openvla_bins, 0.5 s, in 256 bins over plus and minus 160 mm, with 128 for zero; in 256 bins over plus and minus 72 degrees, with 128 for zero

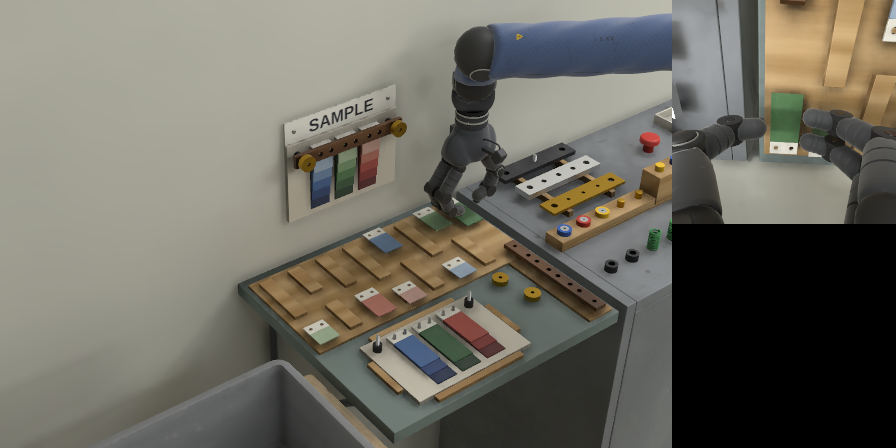R 245 -36 2120, 1 82 57, -81 34 -48, 38, tips 0 -31 159, 15 30 160, -15 29 160. Base. Camera 1225, 0 -82 -57

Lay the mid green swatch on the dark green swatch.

126 137 135 128 128 128 63 128 128 128 128 128 128 128 128 128 128 128 128
